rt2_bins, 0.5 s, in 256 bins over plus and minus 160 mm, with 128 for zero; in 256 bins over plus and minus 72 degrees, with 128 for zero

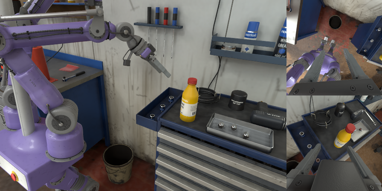R 286 -464 1168, 46 -51 -73, -63 -76 14, 80. L 349 -22 1321, 0 0 -100, 45 -89 0, 56. Camera -404 -792 1451, 75 47 -46, 53 -85 1

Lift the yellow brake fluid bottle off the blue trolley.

0 128 102 79 116 103 108 0 128 128 128 127 127 58 76
